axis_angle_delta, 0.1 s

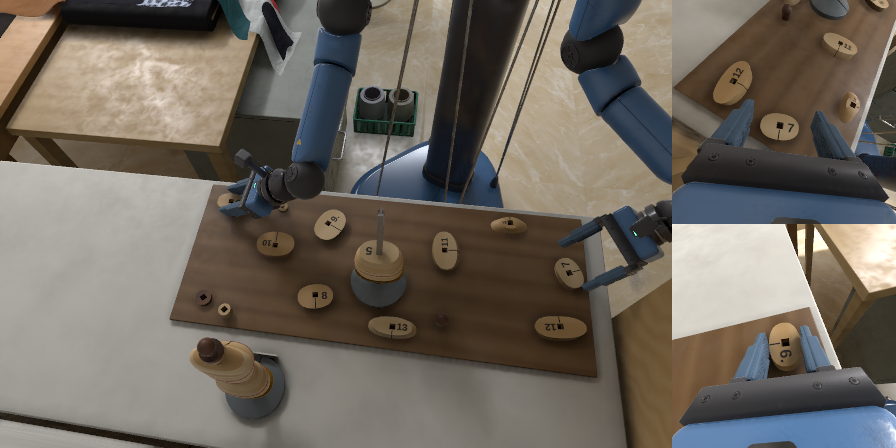R 561 -295 32, 24 -78 -58, -96 -30 0, 44. L 381 383 67, 51 -52 -68, -71 -70 0, 79. Base. Camera 883 218 891, -39 -29 -88, -50 86 -6

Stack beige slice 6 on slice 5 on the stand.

right position: 0.4 0.6 2.1; rotation: 0.61 -0.48 -0.63 6.4; gripper: 3.4
left position: 0.0 0.0 0.0
base: 0.0 0.0 0.0
